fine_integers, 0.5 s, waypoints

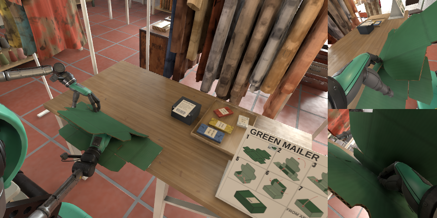R 444 -43 8, 75 22 -62, 59 19 78, 0, tips 17 53 122, 25 58 126, 6 54 126, -9 40 62, -21 40 56. L 475 117 52, -33 -25 -91, -55 84 -3, 96, tips 15 12 123, 21 -98 126, 4 -106 125, -13 -107 121, -28 -102 104. Base. Camera 26 -529 714, 68 32 -66, 49 -87 7
44373,-4283,848,14491,19595,9369,0,1672,5287,12164,2477,5767,12620,642,5439,12640,-950,4042,6201,-2149,3999,5628,47504,11724,5246,7719,-26211,2102,9600,1503,1206,12306,2057,-9831,12614,423,-10628,12498,-1283,-10710,12116,-2781,-10181,10362,0,0,0

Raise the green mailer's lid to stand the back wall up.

44243,-4220,-670,14632,19877,9121,0,1597,5142,12146,2274,4994,12364,547,4556,12288,-954,4032,6193,-2126,4001,5639,53000,12990,5746,7970,-24551,2371,9600,1504,1182,12252,2073,-9314,12700,419,-10643,12496,-1278,-10665,12158,-2856,-10448,10178,-5,13,1
